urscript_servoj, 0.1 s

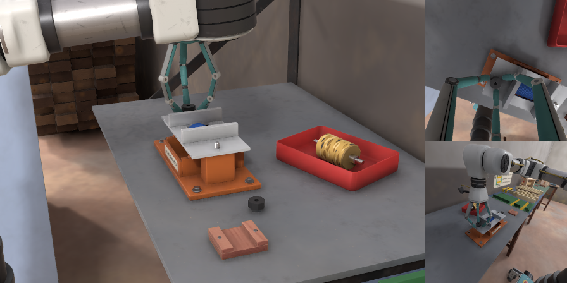R joints 103 9 -87 111 96 -91 -167, 464 139 895, 0 0 -100, -1 -100 0, 36, tips 0 -24 199, 21 12 200, -21 12 199. Torso joints 251. Camera 270 -1012 1297, 19 90 -38, 98 -21 -2
servoj([1.7933, 0.1529, -1.5238, 1.9409, 1.6787, -1.5938, -2.9081])
rq_move(203)
set_thumb([0.000, -0.024, 0.199])
set_index([0.021, 0.012, 0.200])
set_middle([-0.021, 0.012, 0.199])
set_torso([0.251])

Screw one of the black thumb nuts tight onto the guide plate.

servoj([1.7933, 0.1530, -1.5233, 1.9398, 1.6795, -1.5931, -2.9005])
rq_move(215)
set_thumb([0.000, -0.020, 0.199])
set_index([0.017, 0.009, 0.200])
set_middle([-0.017, 0.010, 0.199])
